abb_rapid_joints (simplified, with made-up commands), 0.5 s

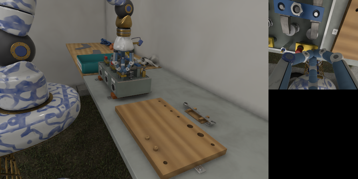R joints -29 16 -17 117 8 47 116, 438 99 124, 1 2 -100, -34 -94 -2, 0, tips 0 -7 144, 7 4 145, -8 4 145. Torso joints 515. Base. Camera 163 -577 354, 41 82 -41, 90 -43 4
MoveAbsJ [-28.9,16.3,-17.3,117.0,8.3,47.1,116.5], v10, fine, tool0;
g_MoveTo 0.0;
Set_thumb [0.0,-7.1,144.1];
Set_index [7.2,3.7,144.8];
Set_middle [-7.7,3.6,144.7];
Set_torso [515.4];
Set_base [0.0,0.0,0.0];

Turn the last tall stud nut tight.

MoveAbsJ [-26.0,15.6,-13.7,116.6,6.0,47.9,97.4], v30, fine, tool0;
g_MoveTo 19.1;
Set_thumb [0.0,-17.1,146.7];
Set_index [15.2,8.7,146.5];
Set_middle [-14.8,8.8,146.3];
Set_base [-0.1,0.1,0.0];
